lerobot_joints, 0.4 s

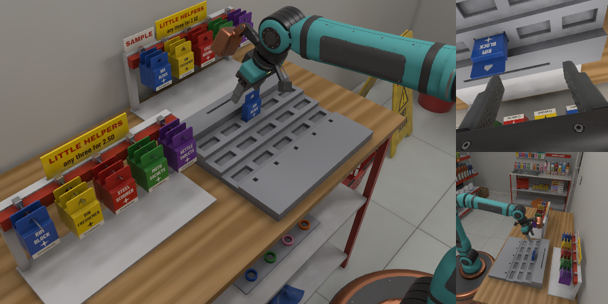R joints 17 -8 105 -1 58 3, 644 -180 187, 39 -14 -91, 33 94 0, 69. Camera 313 716 854, 28 -68 -68, -91 -40 2
{"j1.pos": 16.8, "j2.pos": -7.6, "j3.pos": 104.7, "j4.pos": -1.1, "j5.pos": 58.3, "j6.pos": 3.1, "grip.pos": 63}

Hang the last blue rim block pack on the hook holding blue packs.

{"j1.pos": 24.1, "j2.pos": -6.5, "j3.pos": 107.7, "j4.pos": 2.1, "j5.pos": 54.1, "j6.pos": -5.4, "grip.pos": 63}
